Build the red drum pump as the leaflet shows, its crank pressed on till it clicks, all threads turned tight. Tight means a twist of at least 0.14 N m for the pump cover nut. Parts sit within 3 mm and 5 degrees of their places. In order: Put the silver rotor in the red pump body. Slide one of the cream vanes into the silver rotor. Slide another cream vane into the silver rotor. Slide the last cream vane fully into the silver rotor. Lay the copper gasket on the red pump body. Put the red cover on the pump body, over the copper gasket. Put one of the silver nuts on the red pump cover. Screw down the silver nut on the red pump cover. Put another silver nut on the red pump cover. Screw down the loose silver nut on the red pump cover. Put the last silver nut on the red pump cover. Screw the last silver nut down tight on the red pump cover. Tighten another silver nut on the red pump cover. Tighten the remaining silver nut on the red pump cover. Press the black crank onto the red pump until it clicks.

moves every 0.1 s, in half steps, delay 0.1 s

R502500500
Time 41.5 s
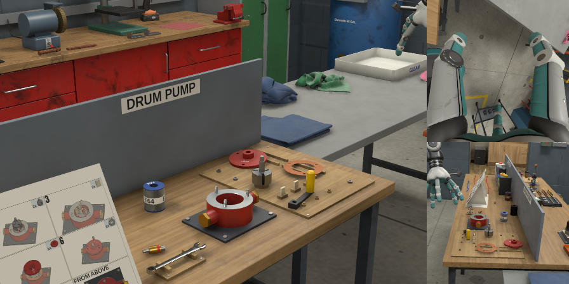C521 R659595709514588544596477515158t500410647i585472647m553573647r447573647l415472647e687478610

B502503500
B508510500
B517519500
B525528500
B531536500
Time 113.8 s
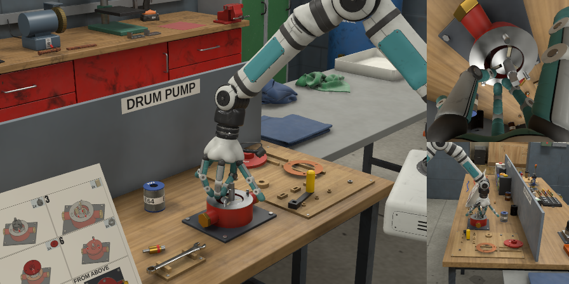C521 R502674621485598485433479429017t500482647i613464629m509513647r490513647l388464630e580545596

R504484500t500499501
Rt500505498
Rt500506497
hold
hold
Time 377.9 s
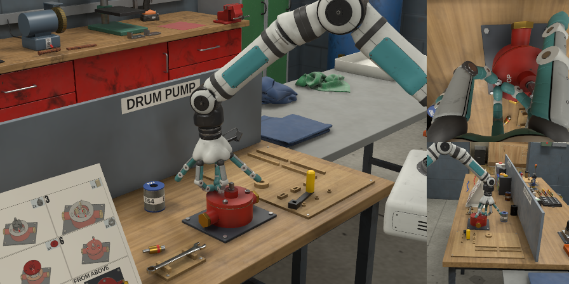C521 R501675627509600501481503402013t500485633i610464632m508513633r491512633l388464630e572552595

R504498502500504500500t500505500m498495500r503496500
R504498502500508500500t500505500m498495500
R504498502500542502500t500506499m497495499r503495499
R504500502500584502500t500502497m499498497r502498497
R504502502500606500500t500504496i501500500m497497496r503496496l504501503
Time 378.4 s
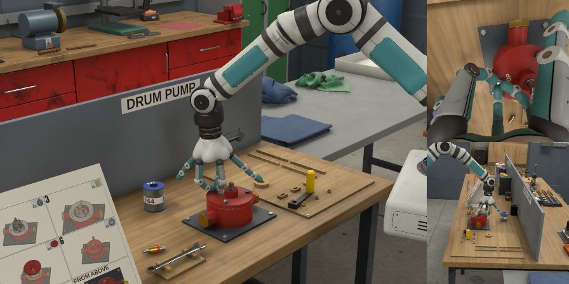C521 R501674627509600500467503406008t500489634i610464632m507510634r493510634l387464629e572552595

R502502502498610500500i499501501m496496495r503495495l505501504
R502500502498610500500i497501503l506502505
R504500502500612500500t500505496i494502505l505502504
R504500502500612500500i494502505m495496495r503494495l506502504
R504498502500608500500t500506495m495495495l506502504
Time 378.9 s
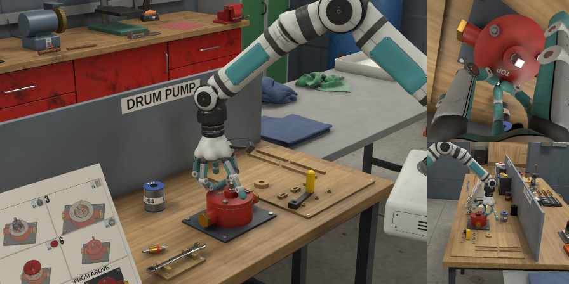C521 R501674627504600493402503480008t500489633i608465634m508510633r493511634l393465634e573552597

R504498502500572500500i498501502m494495495r504493495l506502504
R504498502500528500500
Ri499500501m494495494r504493494l505501503
Rl505501503
Rm495496495r503494495
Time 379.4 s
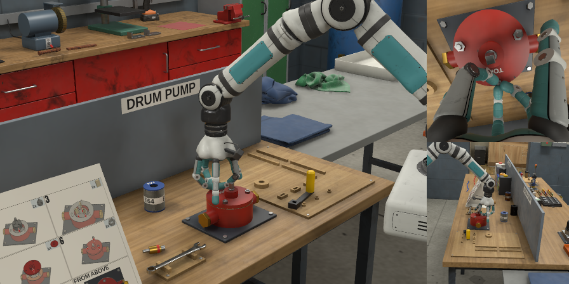C521 R501674627500600492406503533008t500489633i602467639m508510633r493511633l401468639e575550598

Rt500502498m498498498r501497498l499500500
R504498502500494502500t500499500i502500499m500500501r500500501l497499498
R502498502500458502500m500501500r500501500
R502498502500414500500m501501500r499501500
R502500500500394500500t500498500m501501499r499502499
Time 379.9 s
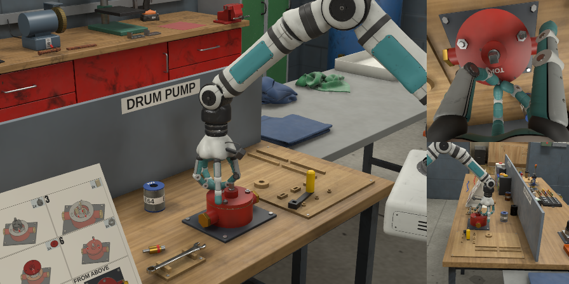C521 R501674628500600492402502520009t500488633i601468640m508510634r493511634l401468639e575550598

R502500500500390500500t500497500i503499497m501502500l496499498
R502498500500390500500t500498500i504498497m501501500r499501500l495499497
R502498500500390500500
R502498500500390500500i506498495l494498496
R502498500500392500500i506498495m499500500r500499500l494498495
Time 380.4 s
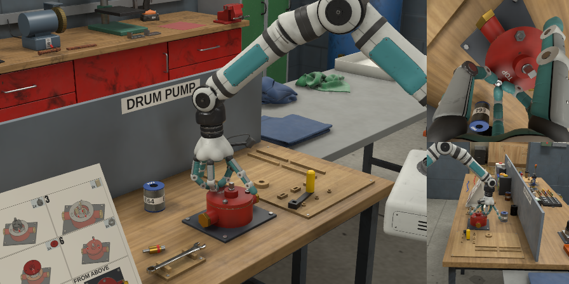C521 R501675628508600496433502426014t500485633i605466636m509512633r492513633l397467636e572552597

R502498500500428500500i504499496l494498495
R502498500500472500500m499500499l495498496
Ri504499496
Ri502499498
Rt500501500i506498495m501498500r501499500l499500499
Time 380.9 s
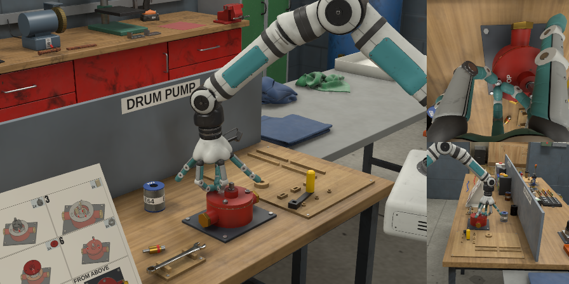C521 R501675628509600501481502402013t500485633i607465634m507512632r492512633l388463630e572552595

R504498500500502502500t500505500m499495501r503496500
R504498500500508502500r503495500
R502498502500542500500t500505500m498495500r503495499l499500499
R502500502500584500500t500502498m499498498r502498498
R504502502500606500500t500505495i499500500m496497495r503496495l501500500
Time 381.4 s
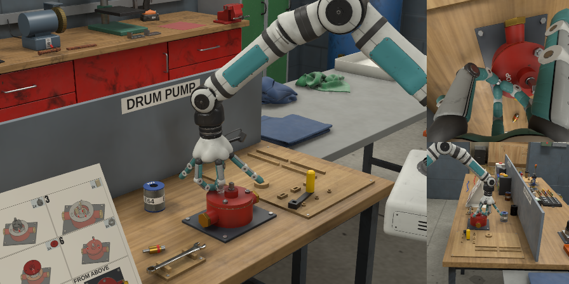C521 R501674627508600499459503409008t500488634i611464631m508509635r493510635l389464631e572552596

R504502502500610500500t500507493i496501503m495495493r504494494l503501503
R504500502500610500500i494502505m494494494l506502505
R504498502500610500500i494502504l506502505
R504498502500610500500i497501503l506502504
R504500502500608500500i498501501r502492494l505501504
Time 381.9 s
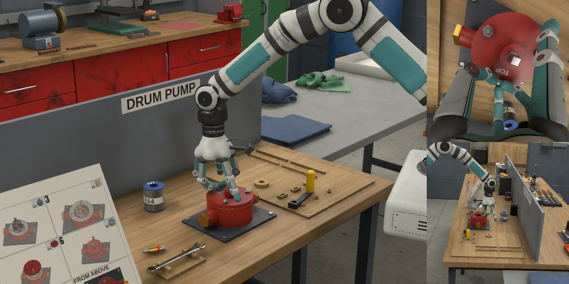C521 R501674627503600493401503490009t500488633i601467639m509509634r494511634l396466637e573552597

R504500502498572500500
R504500502498528500500i499500501m492495494l505502503
Ri495501503l503501502
hold
Rt500506496i498501501m493496495r502493496l502501501
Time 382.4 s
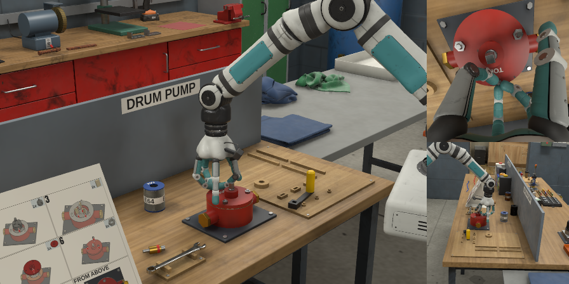C521 R501675627500600491406503533008t500488633i598468641m508509634r494511633l402468641e575550598

Rt500502498i502500499m497498498r501497498l501500501
R504498502500492500500t500499500i504499498m501500500r500501500l500500499
R502500502500456502500m501501500
R502500500500414502500t500499500r499501500l499500499
R502498500502394500500t500498500m501501500r499501500l500500499
R502498500502390500500t500498500m501502500r498502500l500500499
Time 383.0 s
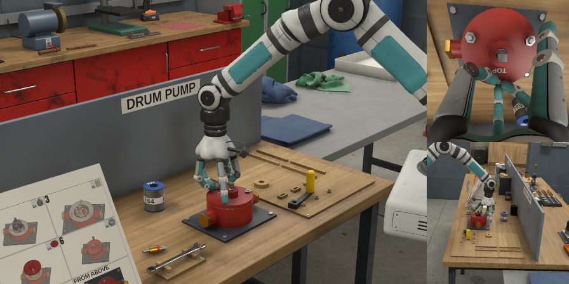C521 R501675628502600491400502501010t500488633i600468640m509510634r493511633l405469643e574551598

R502498500500390500500
R502498500500390500500r499501500l500500499
R502498500500390500500i504499497m500501500l490497493
R502498498500392500500m499500499r500499499l482494488
R502498500500428500500i510497492
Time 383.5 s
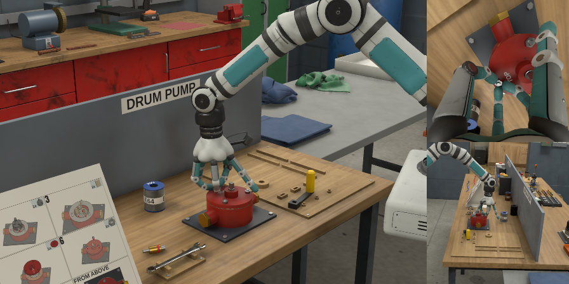C521 R501675628508600498450502413014t500486633i600468640m510512634r492513633l410471646e572552596

R502498500500472500500m499500499
R504498502i508497493
Rm501499500
Rt500501500i504498496m501498500r500499500l493498493
R504498502500504502500t500505500m499495500r502496500
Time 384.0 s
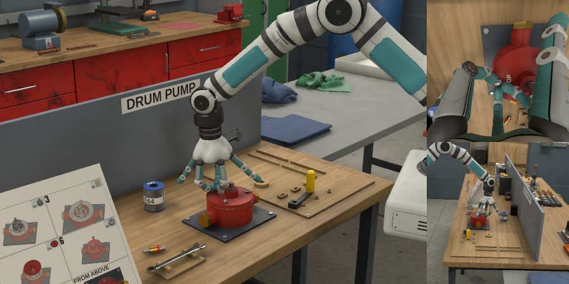C521 R501675627509600501481503402013t500486633i608465634m507513632r492512633l394466635e572552595

R504498502500508502500m499495500
R502498502500542500500t500505500m498495500r503496500
R502500502500584500500t500502499m500499499r501499499
R502500502500604500500t500504496i501500499m497497497r502497497l496499497
R504500502500610500500t500506494i498501502m495496495r503494495l499500499
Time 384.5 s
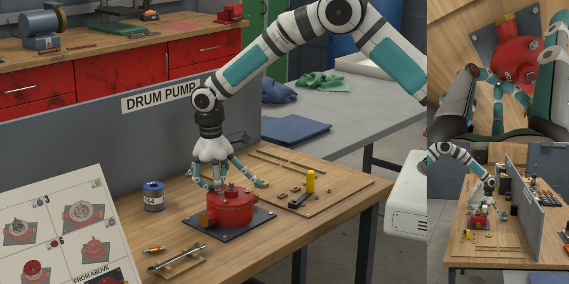C521 R501674628508600498441503419008t500489634i610464631m508510634r493511634l392465633e572552596

R504500500500610500500t500508493i495502504m494495494r504493494l503501503
R504500502500610500500i494502505l506502505
R502500502500610502500i494502505l506502505
R502498500500608502500t500507494i494502505m493495494r502492495l506502505
R502498502498572500500m491496494l506501504
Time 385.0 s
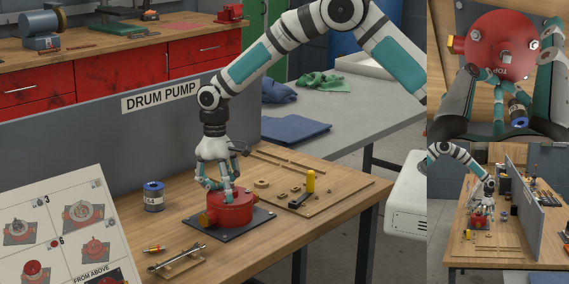C521 R501675628501600492401502511009t500489633i604466637m509510634r494511633l396467637e574551598

R502498502498528500500
hold
Rr503494495l503501502
Rt500507495m494495495r502495496
R502500500500498500500t500503498m497498498r501498498l501500500
R502500500500494500500t500499500m501500500r500501500l499500499
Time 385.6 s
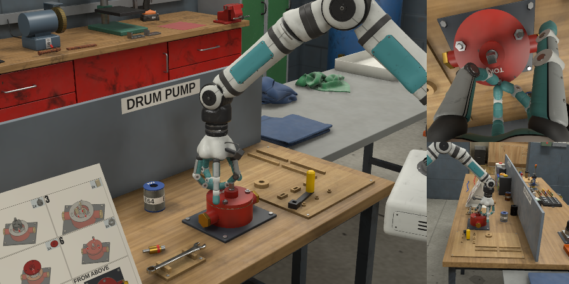C521 R501674628499600491406502533009t500489633i600467640m508511634r493510633l403468642e575550598

R502500500500460500500m501501500
R502498500500416500500t500499500r499501500
R502498500500394500500t500498500m501502500r499501500
R502498500500390500500t500497500i504499497r499502500l495498497
R502498500500390500500i506498495m500501499r499501500l491497493
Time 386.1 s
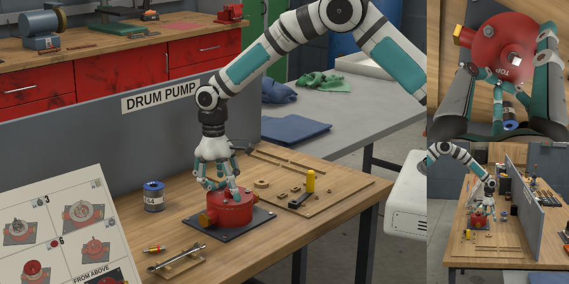C521 R501675628505600493405502469012t500487633i600467640m509512634r492511633l402468640e573552598

R502498500500390500500t500499499i506498495l490497492
R502498500500390500500i507498494m499500499l495499496
R502498500500392500500i508498493
R502498500500428502500l496499497
R502498500500472502500m500499500l496499497
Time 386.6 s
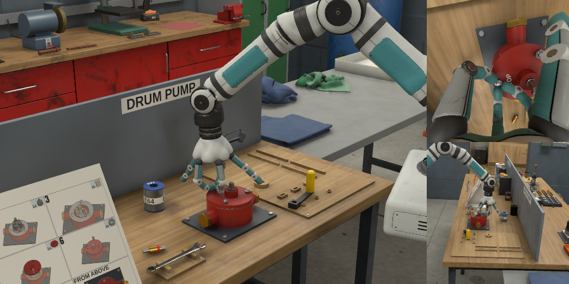C521 R501675628509600500475502403013t500485632i610465632m509512633r492512633l394466635e572552596

Ri502499498l496499497
Rl496499496
Rt500501500m501498500r501499500l496498496
R504498500500504500500t500504500m499496500r503496500
R504498500500508500500t500505500m498496500
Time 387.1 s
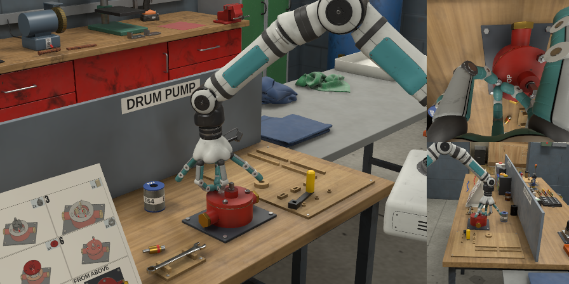C521 R501675628508600501481502402012t500486632i612464629m507512632r492511633l389464631e572552595

R504498502500542500500t500505500m498496500r503495499
R504500502500584500500t500500499r500499499
R502500502500604500500t500503497i499500501m498498498r502496497l501500500
R502500504500610500500t500505495i496501504m496496495r503494495l504501504
R504500504500612500500t500507494i494502505m495495494r504492494l506502505
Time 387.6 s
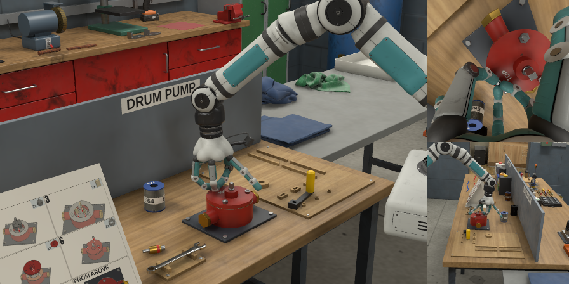C521 R501674627507600496426503433008t500488633i612463629m508509634r493510634l389463630e572552596

R504500502500610500500i494502505m494495494r504493495l506502505
R504500502500610500500i494502505r503493495l507503506
R504498500500608500500i494502505m493496494l505502504
R504498502500572500500t500507495i494502504m492496494
R504498502500528502500i494502504l501500501
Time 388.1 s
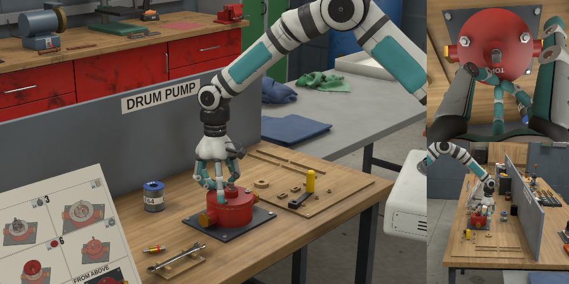C521 R501675628501600492404503528009t500488633i604466637m509509633r494511633l399467639e574551598

Ri494502504
Ri493502504m492495493r502493495
Rt500506496i495502503m493495495r502494496
Rt500503498i500500499m497498498r501497498
Rt500499500i504499497m501500500r500501500
hold
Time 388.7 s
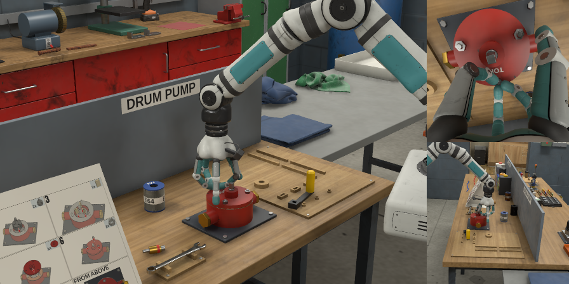C521 R501674628499600492406502533009t500488633i595469642m509510634r494510633l400467640e575550598

Rm501501500r499501500
Rt500498500m501502500r499502500
Rt500497500m502503500r498503500
Rt500496500i504499498m502504500r497504500l497499498
Ri507498496m500503500r497502500l493498494
R502498500i508497494m499502500
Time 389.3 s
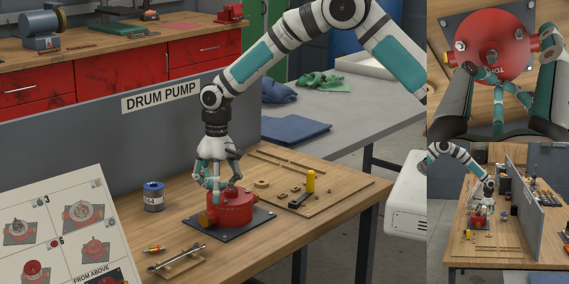C521 R501675628499600492406502533015t500485633i599468639m511512634r492513633l400467640e575550598

Ri509497493m499501499l496499497
Ri507497494m499500499
Ri506498495l490497491
Rl492498493
Rl493498494
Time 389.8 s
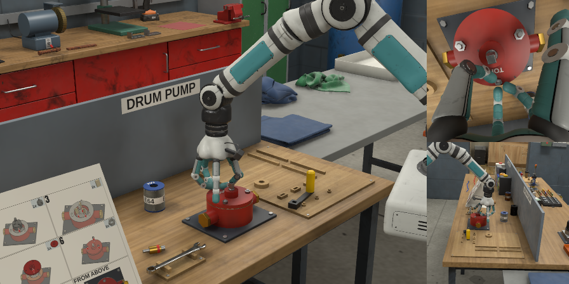C521 R501675628499600492406502533018t500483633i611464631m510514633r490514633l394465635e575550598

R502498500500498500500l496499496
R502498500502466496500l497499497
R500498500504428492500
R500498500504410490500
R502498500502408492500
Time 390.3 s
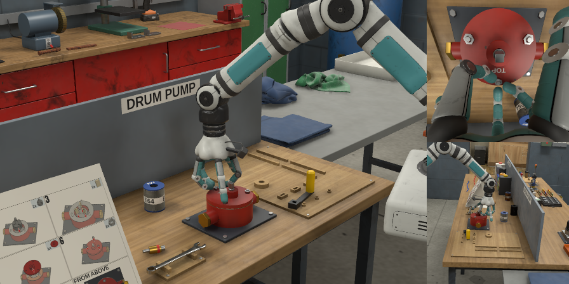C521 R501674628504600494400505506018t500483633i612463629m510514633r490514633l388464630e573552597

R504498498502410494500
R502498498502410496500
R502498500502410498500
R502498500500410500500
R504498500500410500500
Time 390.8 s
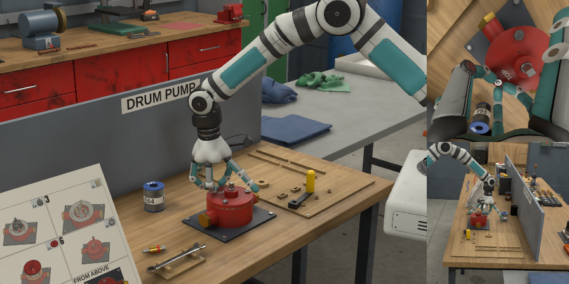C521 R501674628511599504432510428018t500483633i612463629m510514633r490514633l387464629e571552595

R504498500500412500500
R502498500500440500500
hold
R506500502500496500500
Rm504498501
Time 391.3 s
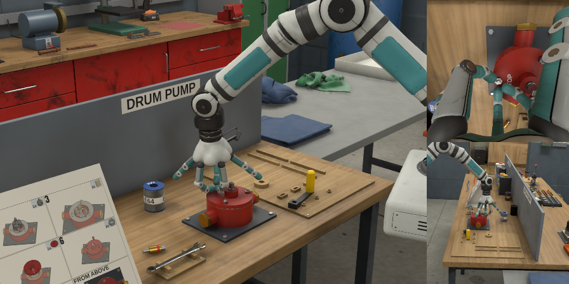C521 R501674627507599510486511402018t500483633i612463629m507515632r490514633l387464629e572550593

Rt500501500m503497501r501498500
Rt500505500m501495501r503496500
R508502504m500494501r503495500
R508504504t500505500m500494500r503495499
Rt500505500m499494500r504495499
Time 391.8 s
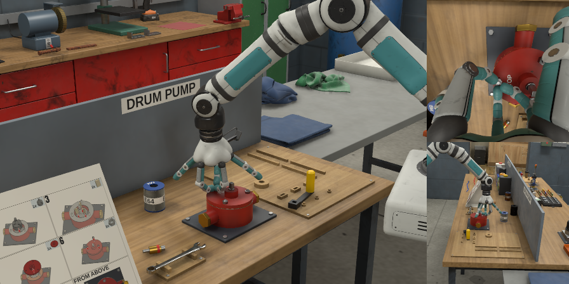C521 R501674627507599510486511402010t500487633i612463629m505512633r492510634l387464629e573550593

Rt500501500m502498500r505495499
Rt500503497m501496498r503498497
Rt500513488i497501503m495488490r509490489l504501503
Rt500522479i494502505m490482482r513484481l506502505
R506502502t500525473m488479477r515481477l506502505
Ri494502505l506502505
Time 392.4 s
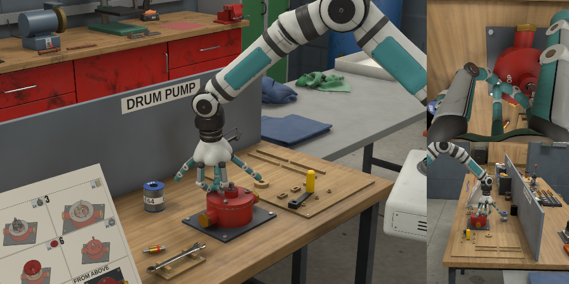C521 R501674627507599509486510401008t500488634i609465633m505511633r492509634l391465633e573550593

R506502500500502500500i494502505l506502505
R506502498500504500500i494502505l506502504
R506502498500506500500i494502504l506502504
R506502496500506500500i495502504m487479477l507502504
R506502496500516500500i496501503l507502504
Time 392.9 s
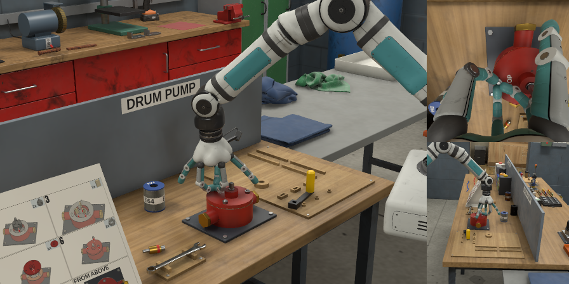C521 R501674627508599510484511402008t500488634i600467640m505511633r492509634l400468639e572550593

R504502498500530500500i496501503l507502504
R504502498498536500500t500525472i500500499l506502503
R504502498498538500500l506502503
R504502498500538500500
R504502498500538500500
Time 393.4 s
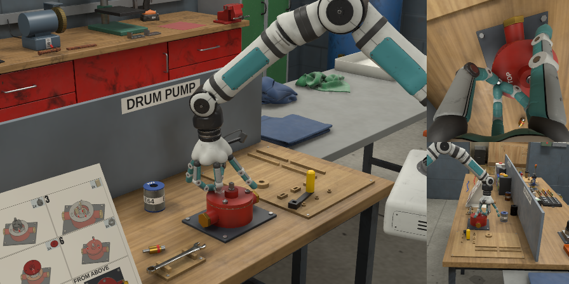C521 R501674627510599507459511410008t500488634i596469643m506511633r493509634l409471644e572551593

R504502498498538500500
R504504498498538500500
R504504496498538500500m484480475r512481478
R504504496500538498500
R504504496500538498500
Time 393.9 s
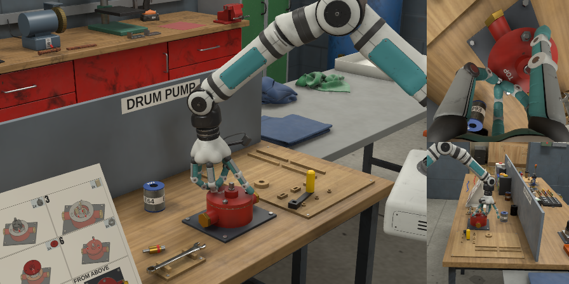C521 R500674628511599504431511428008t500488634i595469643m509510634r495509633l411471645e571553594

R504504498498538500500
R504504498498538500500t501525471m481482475r510480479
R504504498500538500500
R504502498500538500500
R502502498500538500500
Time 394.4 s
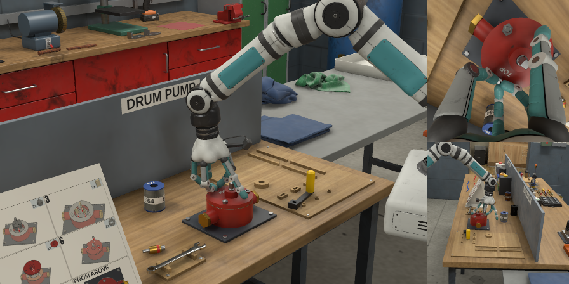C521 R501674628512599500412511454008t500488634i595469643m509509634r496510633l411471645e570554596

R502502498500540500500t501525471m480483474
R502502498500538500500t501525471m479483474r509479480
R502502498498528500500
Rt501525471m477483474r508479481
Rt501525470r507480481
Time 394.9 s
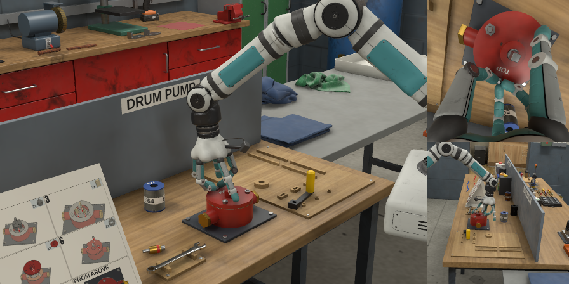C521 R501674628512599496403511479008t500488634i595469643m511509634r496509633l411471645e570554597

Rt502525470m477484473
Rt501523476i504499497m479485477r507483484
Rt501511491i502499499m491492492r503492494
Rt500499500i501500500m500499500r501500500
Rm501500500r500501500
Rt500499500m501501500r500502500
R502502498t500499500m501502500r499502500
Rt500498500i503499498m501503500r497503500l496499498
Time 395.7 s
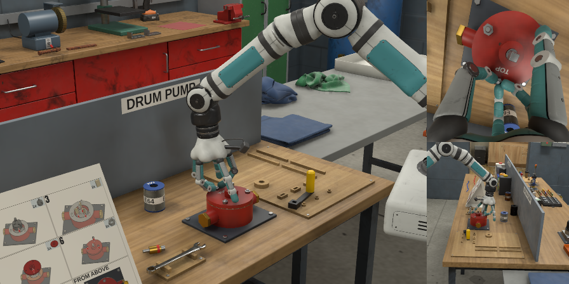C521 R501675628512599496403511480009t500486635i595469643m511509634r496510633l411471645e570554597

Rt500495499i506498496m502505500r495505500l491497495
Rt500495498i510497493m500504499r496504500l484495491
Ri512496491r497502500l484495490
Rt500500499i509497492m498501499r498500500l487496490
Rt500502500i508497493l492497493
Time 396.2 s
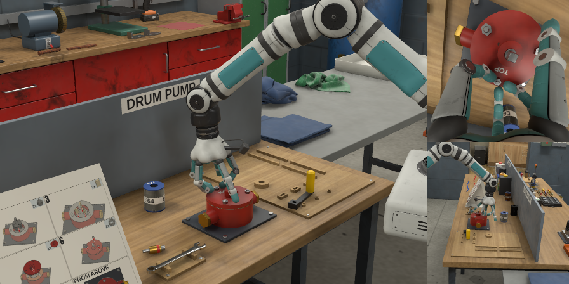C521 R500675627512599496402511481020t500481633i604466637m512514633r491514633l397467637e570555597

Ri504499497l494498495
Ri506498494
Ri503499497
R502498500500496500500
R504496500500462502500
